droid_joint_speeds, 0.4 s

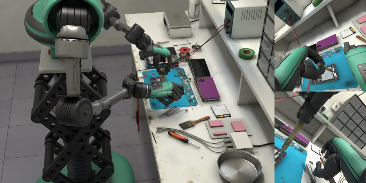R joints -7 32 -49 108 112 50 -86, 398 -94 815, 62 1 -79, 79 2 62, 16, tips 17 25 106, 17 68 107, 6 44 74, -10 41 66, -21 39 60. L joints 27 22 -68 120 -8 -102 83, 355 6 892, 6 -3 -100, -96 -27 -5, 5, tips 14 -38 124, 24 -57 125, 6 -58 125, -10 -43 56, -22 -42 51. Torso joints 340. Base. Camera 75 -1509 1888, 9 81 -58, 99 -12 -1

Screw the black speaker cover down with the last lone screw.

[0.00, 0.00, 0.00, 0.00, 0.00, 0.00, 0.00, 0.84, 0.000, 0.000, 0.000, 0.000, 0.000, 0.000, 0.000, 0.000, 0.000, 0.000, 0.000, 0.000, 0.000, 0.000, 0.000, -0.02, 0.03, 0.00, 0.02, -0.01, 0.02, 0.01, 1.00, 0.000, 0.000, 0.000, 0.000, -0.003, 0.000, 0.000, 0.000, 0.000, 0.000, 0.000, 0.000, 0.000, 0.000, 0.000, 0.000, 0.000, 0.000, 0.000]
